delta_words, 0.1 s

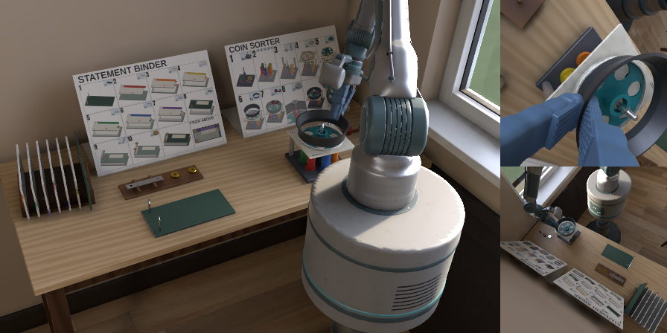R 282 929 1533, -24 92 -32, -55 -40 -73, 3. Base. Camera 1076, 2 59 81, 100 -3 0

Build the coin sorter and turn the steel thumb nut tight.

R down 5 away 1 tipleft 1 close 3 B500500500
